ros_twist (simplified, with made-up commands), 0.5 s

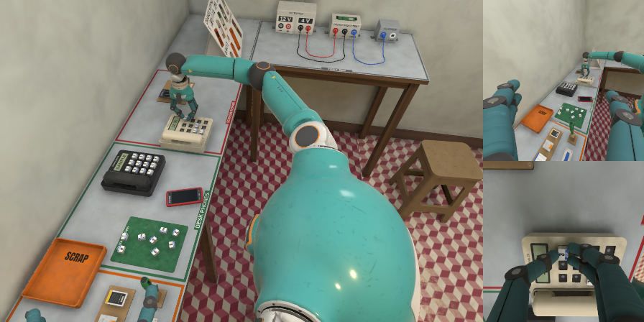R 575 -478 57, 0 0 -100, -98 -18 0, 11, tips 0 -15 146, 12 14 147, -12 13 147. L 326 286 421, 57 -81 -17, -82 -55 -14, 126, tips 0 75 145, 12 -74 147, -12 -74 147. Base. Camera 103 334 879, 18 -61 -77, -96 -29 0

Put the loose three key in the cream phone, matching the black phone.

right_twist: {linear: {x: 0.000, y: -0.001, z: -0.007}, angular: {x: 0.00, y: 0.00, z: 0.00}}
right_gripper: {position: 0.015}
right_thumb: {thumb_x: 0.000, thumb_y: -0.014, thumb_z: 0.004}
right_index: {index_x: 0.000, index_y: 0.012, index_z: 0.002}
right_middle: {middle_x: 0.000, middle_y: 0.011, middle_z: 0.003}
left_twist: {linear: {x: 0.000, y: 0.000, z: 0.000}, angular: {x: 0.00, y: 0.00, z: 0.00}}
left_gripper: {position: 0.126}
left_thumb: {thumb_x: 0.000, thumb_y: 0.000, thumb_z: 0.000}
left_index: {index_x: 0.000, index_y: 0.000, index_z: 0.000}
left_middle: {middle_x: 0.000, middle_y: 0.000, middle_z: 0.000}
cmd_vel: {linear: {x: 0.000, y: 0.000}, angular: {z: 0.000}}
